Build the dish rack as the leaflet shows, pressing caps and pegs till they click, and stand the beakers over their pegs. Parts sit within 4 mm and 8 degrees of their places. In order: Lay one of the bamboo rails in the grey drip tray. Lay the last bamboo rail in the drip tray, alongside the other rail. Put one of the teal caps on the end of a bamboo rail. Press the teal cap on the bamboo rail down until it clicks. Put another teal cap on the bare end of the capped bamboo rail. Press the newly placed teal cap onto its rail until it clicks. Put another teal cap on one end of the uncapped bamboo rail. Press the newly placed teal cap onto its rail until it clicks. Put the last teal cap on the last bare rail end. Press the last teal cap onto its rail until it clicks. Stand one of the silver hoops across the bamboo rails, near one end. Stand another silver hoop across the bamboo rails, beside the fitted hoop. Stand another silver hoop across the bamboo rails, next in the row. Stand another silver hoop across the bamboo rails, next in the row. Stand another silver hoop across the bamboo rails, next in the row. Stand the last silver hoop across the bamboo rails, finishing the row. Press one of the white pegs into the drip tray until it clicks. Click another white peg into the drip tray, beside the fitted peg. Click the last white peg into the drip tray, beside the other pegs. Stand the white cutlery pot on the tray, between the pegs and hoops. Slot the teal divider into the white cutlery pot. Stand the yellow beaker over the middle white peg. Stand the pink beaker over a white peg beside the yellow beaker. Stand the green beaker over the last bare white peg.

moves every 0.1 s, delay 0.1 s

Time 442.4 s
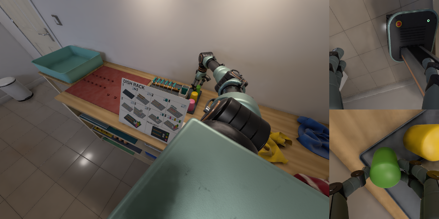C551 R565647425501600499418500442042t500471645i512529647m488530647e570579346 L439684196506600499575496566126t500575645i512426647m488426647e487608138 E450551

hold
Rt500509498m500491498
Rt500504499i500496499m500496499
Rt500499500i500501500m500501500
Rt500498500i500502500m500502500
Rt500497500i500503500m500503500
Rt500496500i500504500m500504500
Rt500494500i500506500m500506500
Rm500504500
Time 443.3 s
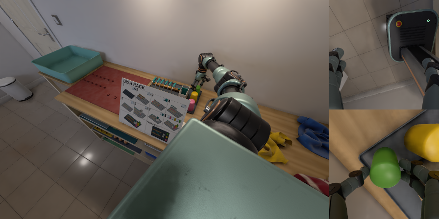C551 R565648425501600499418500442050t500467645i512533647m488534647e569579346 L439684196506600499575496566126t500575645i512426647m488426647e487608138 E450551

hold
Rt500498500
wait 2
R500490499t500494500i500506500m500506500
R500481499t500486500i500514500m500514500
R499473498m500514500
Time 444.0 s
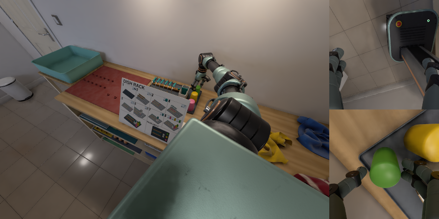C551 R565647425501600499418500442059t500461645i512538647m488537647e570579346 L439684196506600499575496566126t500575645i512426647m488426647e487608138 E450551

R497470498500499500500
R490467496500497500500t500496500
R481468494500495500500
R469476492500491501500
R459486490500488501500
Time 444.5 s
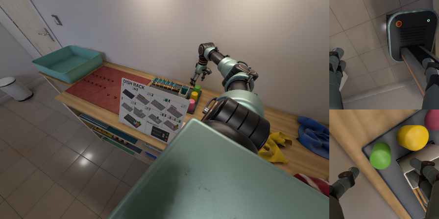C551 R560632424502600500421501439085t500448645i512550647m488551647e575570346 L439684196506600499575496566126t500575645i512426647m488426647e487608138 E450551

R456494489500488501500
R459498490500489501500
R470499492500491501500
R479499494500494500500
R490499496500497500500
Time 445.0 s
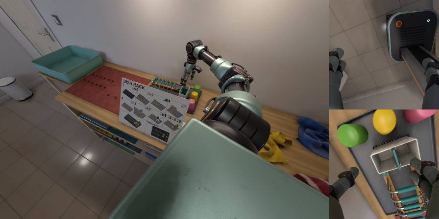C551 R540628419500600500434500424086t500448646i512550647m488551647e572574347 L439684196506600499575496566126t500575645i512426647m488426647e487608138 E450551

R496499498
hold
hold
B499500501
B492496510
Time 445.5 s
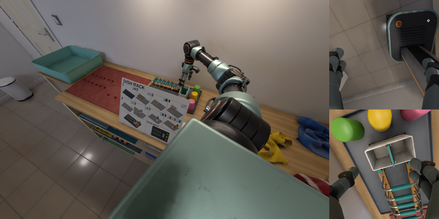C551 R538628419500600500437500423086t500448646i512550647m488551647e570576347 L439684196506600499575496566126t500575645i512426647m488426647e487608139 E450551

B480488526
B467479544
B458473554
B454471558
B457473556
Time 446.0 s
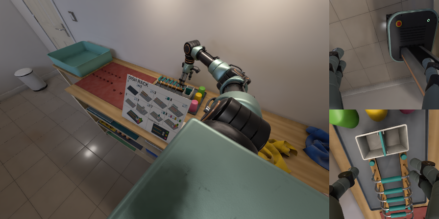C551 R539628419501600500436500423086t500448646i512550647m488551647e573575347 L441684196507600499575495566126t500575645i512426647m488426647e489608138 E450551

B465478547
B479487529
hold
hold
hold
